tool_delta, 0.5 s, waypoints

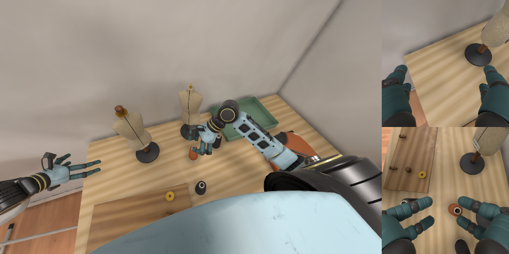R 12 505 251, -52 83 -18, -32 0 95, 36, tips 19 -26 111, 19 26 111, -19 26 111, -19 -26 111. L -468 541 190, 14 71 69, 98 0 -20, 112, tips 19 73 127, 19 -73 127, -19 -73 127, -19 73 127. Base. Head -19 55. Camera 729, 0 82 57, 100 0 0

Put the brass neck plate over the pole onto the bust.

R555431635525459441501t500500500i500501500m500501500r500500500 L500500500500500500500t500500499i500500500m500500500r500501499 B500500500
